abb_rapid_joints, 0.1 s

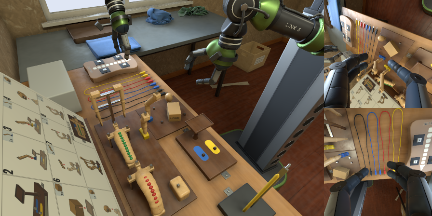R joints 14 37 52 38 -104 72, 648 -298 204, -1 0 -100, 14 -99 0, 41, tips 0 -30 145, 12 28 146, -12 28 146. L joints -32 2 104 -7 -105 -35, 465 -49 214, 33 -51 -80, -27 76 -60, 44, tips 0 31 146, 12 -30 147, -12 -30 147. Torso joints 816. Base. Camera 783 397 558, -30 -66 -69, -92 39 2
T_ROB_R: MoveAbsJ [14.3,36.9,52.0,37.7,-103.6,71.9], vmax, fine, tool0;
T_ROB_R: g_MoveTo 40.8;
T_ROB_R: Set_thumb [0.0,-29.9,145.4];
T_ROB_R: Set_index [11.5,28.0,146.4];
T_ROB_R: Set_middle [-11.5,28.0,146.4];
T_ROB_L: MoveAbsJ [-32.4,1.9,104.1,-7.2,-105.2,-34.8], vmax, fine, tool0;
T_ROB_L: g_MoveTo 44.0;
T_ROB_L: Set_thumb [0.0,31.1,145.6];
T_ROB_L: Set_index [11.5,-29.9,146.8];
T_ROB_L: Set_middle [-11.5,-29.9,146.8];
Set_torso [815.8];
Set_base [0.0,0.0,0.0];

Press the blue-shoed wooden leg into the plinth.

T_ROB_R: MoveAbsJ [14.3,36.4,53.2,37.7,-104.1,72.2], vmax, fine, tool0;
T_ROB_R: Set_thumb [0.0,-30.1,145.2];
T_ROB_R: Set_index [11.5,28.4,146.4];
T_ROB_R: Set_middle [-11.5,28.4,146.4];
T_ROB_L: MoveAbsJ [-32.6,1.6,104.6,-7.3,-105.3,-34.7], vmax, fine, tool0;
T_ROB_L: g_MoveTo 44.5;
T_ROB_L: Set_thumb [0.0,31.5,146.0];
T_ROB_L: Set_index [11.5,-30.3,146.9];
T_ROB_L: Set_middle [-11.5,-30.3,146.9];
Set_base [43.2,3.7,0.2];
